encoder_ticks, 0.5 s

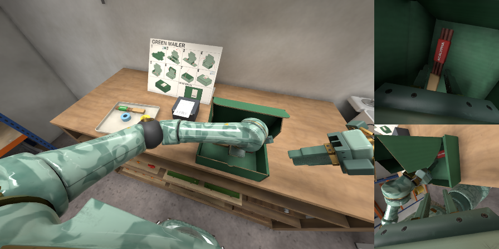R joints 32 58 -10 122 139 -106 76, 403 -223 972, 0 71 -70, 2 -70 -71, 30. L joints 68 -3 -78 87 73 -119 31, 494 -81 828, 41 1 -91, -91 0 -41, 38. Torso joints 266. Base. Head 17 50. Camera 170 22 1297, 61 19 -77, 29 -96 0
2415,2703,1935,3434,3626,848,2915,30,2827,2019,1158,3041,2878,692,2395,38,266,0,0,2048,2241,2617

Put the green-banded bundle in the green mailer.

2415,2703,1934,3434,3625,848,2916,30,2913,2042,1168,3216,3144,465,2649,38,266,0,0,2048,2240,2617
